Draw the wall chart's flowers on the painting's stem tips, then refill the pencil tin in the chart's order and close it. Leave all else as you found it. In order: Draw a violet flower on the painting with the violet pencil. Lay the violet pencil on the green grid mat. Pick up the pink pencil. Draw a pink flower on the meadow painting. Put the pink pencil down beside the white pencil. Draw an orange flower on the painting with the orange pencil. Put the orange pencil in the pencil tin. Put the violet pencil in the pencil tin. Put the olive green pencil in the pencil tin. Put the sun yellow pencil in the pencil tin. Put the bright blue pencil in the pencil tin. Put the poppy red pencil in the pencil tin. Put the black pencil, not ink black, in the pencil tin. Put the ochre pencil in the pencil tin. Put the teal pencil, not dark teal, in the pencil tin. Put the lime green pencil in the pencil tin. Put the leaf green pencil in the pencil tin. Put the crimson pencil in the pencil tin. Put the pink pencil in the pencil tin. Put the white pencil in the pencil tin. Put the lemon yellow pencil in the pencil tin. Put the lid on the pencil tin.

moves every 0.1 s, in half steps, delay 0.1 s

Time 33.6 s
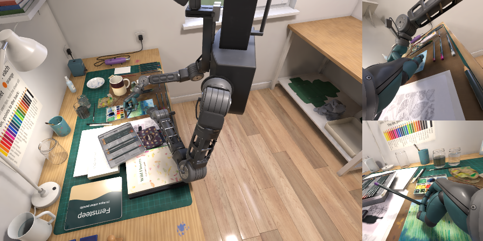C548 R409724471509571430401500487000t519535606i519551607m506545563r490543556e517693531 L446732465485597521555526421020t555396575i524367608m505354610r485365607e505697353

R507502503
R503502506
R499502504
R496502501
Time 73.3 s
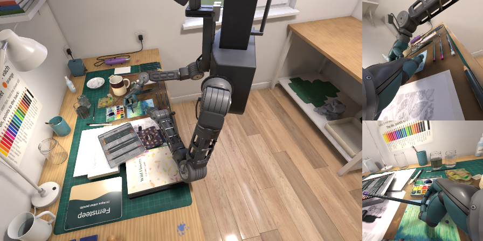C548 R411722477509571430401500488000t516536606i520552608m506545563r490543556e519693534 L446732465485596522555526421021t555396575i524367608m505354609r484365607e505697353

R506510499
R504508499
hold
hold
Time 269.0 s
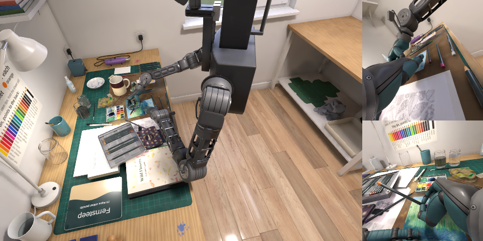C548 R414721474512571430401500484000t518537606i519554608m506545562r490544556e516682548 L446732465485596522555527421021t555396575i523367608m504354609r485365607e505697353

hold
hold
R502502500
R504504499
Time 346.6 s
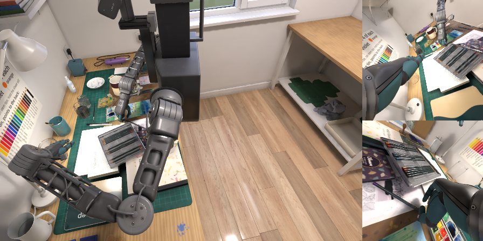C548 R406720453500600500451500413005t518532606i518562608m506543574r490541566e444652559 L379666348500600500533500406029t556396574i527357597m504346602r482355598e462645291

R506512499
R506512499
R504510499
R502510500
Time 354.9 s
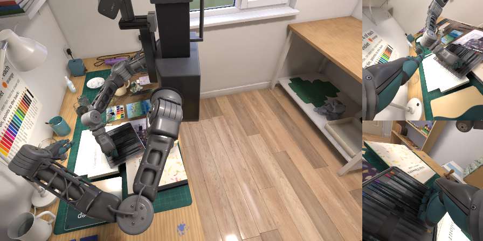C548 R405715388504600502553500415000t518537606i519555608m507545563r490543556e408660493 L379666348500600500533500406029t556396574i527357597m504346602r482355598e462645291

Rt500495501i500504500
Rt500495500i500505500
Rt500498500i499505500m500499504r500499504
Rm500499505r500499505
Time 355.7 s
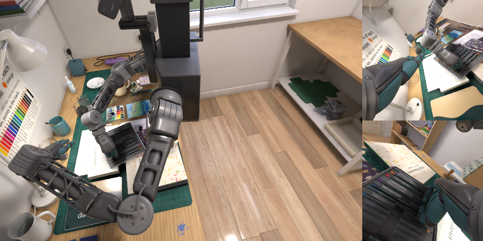C548 R405715388504600502553500415005t518533606i518562608m507544570r490541563e408660493 L379666348500600500533500406029t556396574i527357597m504346602r482355598e462645291

Rm500500502
Rm500500502
R501492504r500500501
R502478510
R503472530500502500500
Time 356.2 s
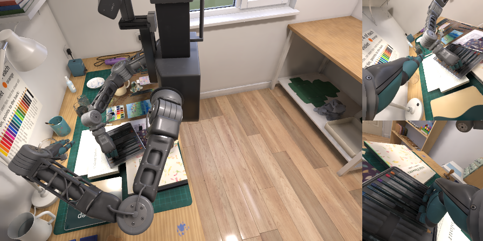C548 R405714389504600502553500415005t518533606i518562608m507543574r490541566e408659494 L379666348500600500533500406029t556396574i527357597m504346602r482355598e462645291

R506478562500504502500
R508486592500506502500
R510490606502506502500e514486605
R513494609502506500500e523484608
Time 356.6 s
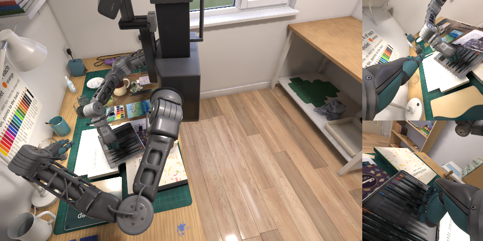C548 R406710403503600502550501414005t518533606i518562608m507543574r490541566e410657512 L379666348500600500533500406029t556396574i527357597m504346602r482355598e462645291

R513496611502506500500
R513500611502506502500
R511500612502504502500
R511500612502504502500
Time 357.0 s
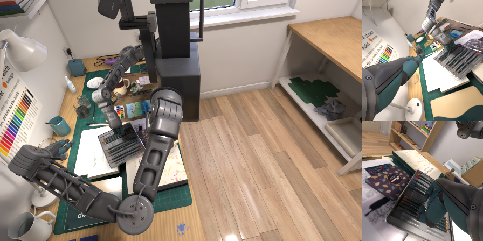C548 R409709427501600503547502412005t518533606i518562608m507543574r490541566e419654534 L379666348500600500533500406029t556396574i527357597m504346602r482355598e462645291

R511502612504506499500e561474592
R513502611504506499500e566468587
R511500612502506502500
R511500612502506502500
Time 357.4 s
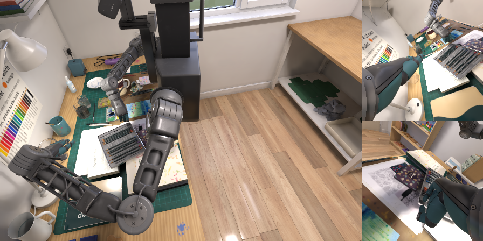C548 R412709450501600505543504410005t518533606i518562608m507543574r490541566e433648553 L379666348500600500533500406029t556396574i527357597m504346602r482355598e462644291

R513502611502506502500
R513502609504506501500
R511500610
R511500612502506500500
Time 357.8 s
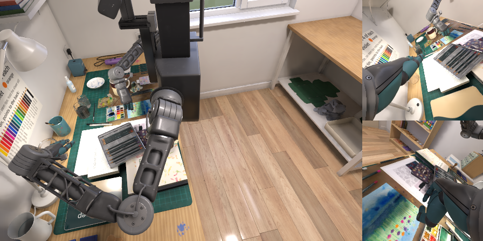C548 R414709474499600506539506408005t518533606i518562608m507543574r490541566e452641566 L379666348500600500533500406029t556396574i527357597m504346602r482355598e462644291

R512500614502506502500
R511502612504506501500
R511502612504506501500
R511500612502506502500
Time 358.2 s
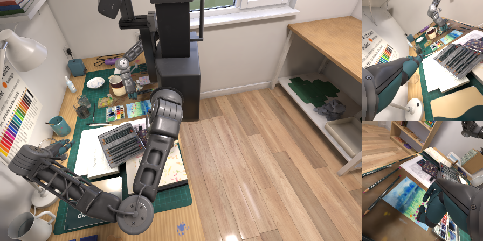C548 R417710497499600508535508407005t518533606i518562608m507543574r490541566e470631573 L379666348500600500533500406029t556396574i527357597m504346602r482355598e462644291

R513500611502506502500
R513500611502506502500
R511502612502506502500e553472502
R511502612504506501500e550476498
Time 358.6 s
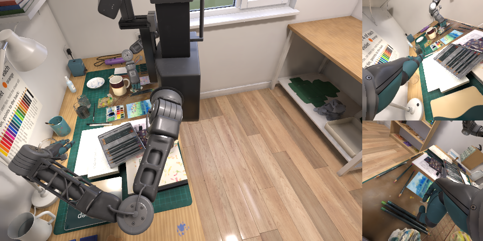C548 R419710521498600509530509405005t518533606i518562608m507543574r490541566e484623574 L379666348500600500533500406029t556396574i527357597m504346602r482355598e462644291

R511500612504506501500e544480497
R513500611502506500500
R511502612502506502500
R511504612504506501500
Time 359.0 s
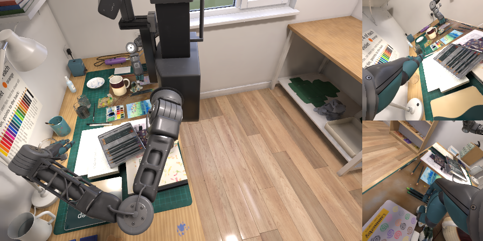C548 R422710545498599510526510404005t518533606i518562608m507543574r490541566e492619573 L379666348500600500533500406029t556396574i527357597m504346602r482355598e462645291

R513504611504506501500
R513506611
R513510609502506500500
R509516598504506501500
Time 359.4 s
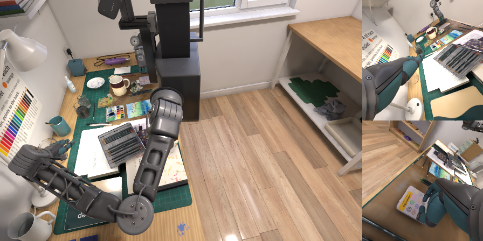C548 R425712571497599512521512403005t518533606i518562608m507543574r490541566e493618573 L379666348500600500533500406029t556396574i527357597m504346602r482355598e462645291

R509526582504504501500
R506532554
R504532524
R501524504
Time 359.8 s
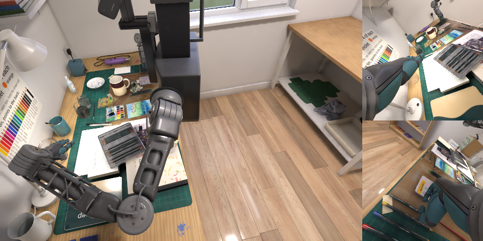C548 R426717583497599513520513403005t518533606i518562608m507543574r490541566e489620573 L379666348500600500533500406029t556396574i527357597m504346602r482355598e462645291

R500512500
hold
hold
hold
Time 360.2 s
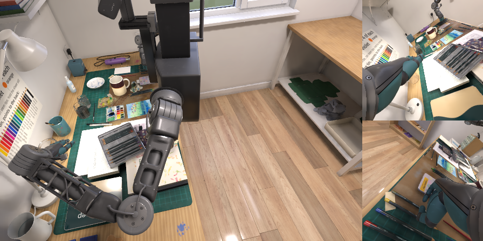C548 R426719583497599513520514403005t518533606i518562608m507543574r490541566e489621573 L379666348500600500533500406029t556396574i527357597m504346602r482355598e462645291

R500502500
R502506500
R506510499
R506512499
R506512499
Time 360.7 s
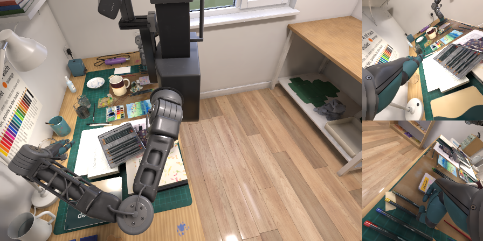C548 R427721583497599513520514403005t518533606i518562608m507543574r490541566e488621573 L379666348500600500533500406029t556396574i527357597m504346602r482355598e462645291

R504510499
R504510499
R502510502502500500500
R502510502
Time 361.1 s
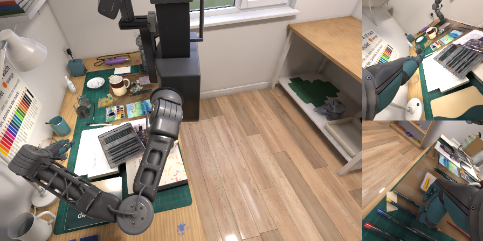C548 R428723583497599514520514403005t518533606i518562608m507543574r490541566e488621573 L379666348500600500533500406029t556396574i527357597m504346602r482355598e462645291

R502510500
R500512500
R500512500
R500512500
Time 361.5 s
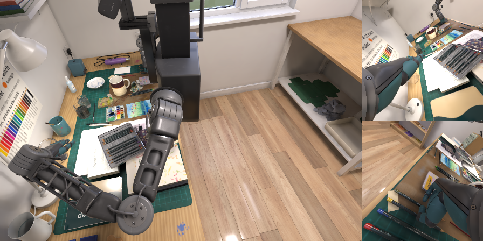C548 R428725583497599514520514403005t518533606i518562608m507543574r490541566e487622573 L379666348500600500533500406029t556396574i527357597m504346602r482355598e462645291

R500510500
R500510500
R500510500
R500512500
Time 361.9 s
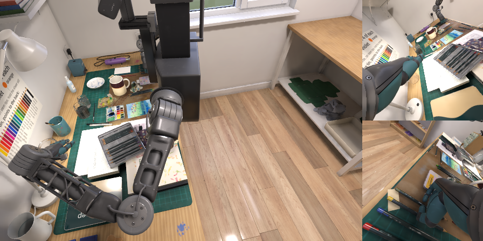C548 R428727583497599514520514403004t518533606i518561607m507543574r490541566e486623574 L379666348500600500533500406029t556396574i527357597m504346602r482355598e462645291

R500498500i500501501
R500496502
hold
hold
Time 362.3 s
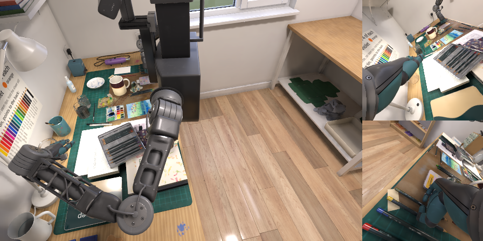C548 R428727583497599514520514403005t518533606i518562608m507543574r490541566e486623574 L379666348500600500533500406029t556396574i527357597m504346602r482355598e462645291

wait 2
R500502500t499504500i500495500
hold
R500502500i501495500
R500502500t500502500i500495500
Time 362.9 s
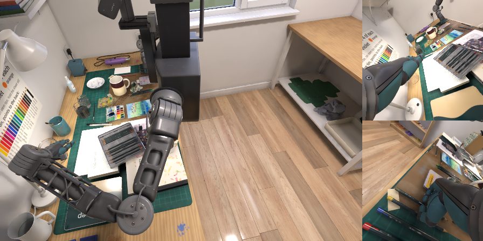C548 R428727583497599514520514403000t517536606i518558608m507543574r490541566e486623574 L379666348500600500533500406029t556396574i527357597m504346602r482355598e462645291

Ri500495500
Rt501497500i500499500
Rt501501498i501498498m500500499r500500499
Rt501504497i501497497m500500497r500500497
